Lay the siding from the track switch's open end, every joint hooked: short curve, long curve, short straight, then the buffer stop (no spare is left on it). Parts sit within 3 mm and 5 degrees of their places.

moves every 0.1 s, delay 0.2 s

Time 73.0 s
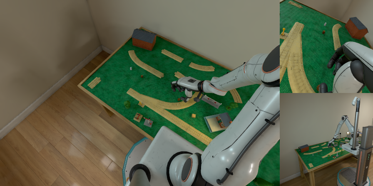C564 R562702345487599491441500581031t523530657i523603658m509562604r486557593l470556583e575548283 E535563

R446497511500497502500
R446496511500497502500l500500501
R446496511
R446497510501498501500
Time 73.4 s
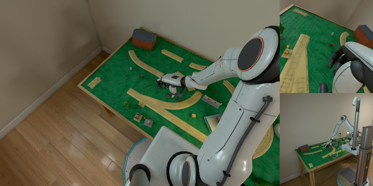C564 R538701350486598488438501578030t523531657i523603658m509561606r486557593l470556584e563547287 E535563

R446497510501497502500
R446496511501497502500
R447496511500497502500
R446497511500497502500
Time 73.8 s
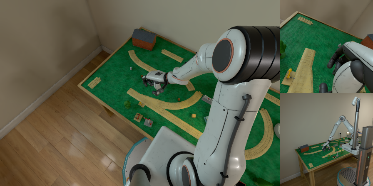C564 R515700355486598488435500576030t523531657i523603658m509561606r486557593l470556585e551548289 E535563

R446497511500497502500
R446496511500497502500
R447496511
R446496511501498501500
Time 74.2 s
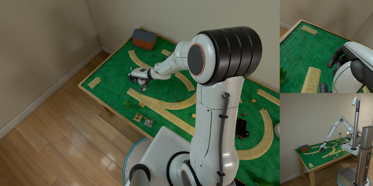C564 R491699359486598485431501572030t523531657i523603658m509561606r486557593l470556585e540550291 E535563

R446497511501497501500
R446496511500497502500
R447496511500497502500
R447496511500497502500
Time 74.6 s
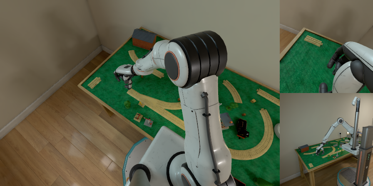C564 R467698364486598484428501569030t523531657i523603658m509561606r486557593l470556585e529555293 E535563

R446497512
R446498512501498502500
R446498511501497502500
R446501511500497501500
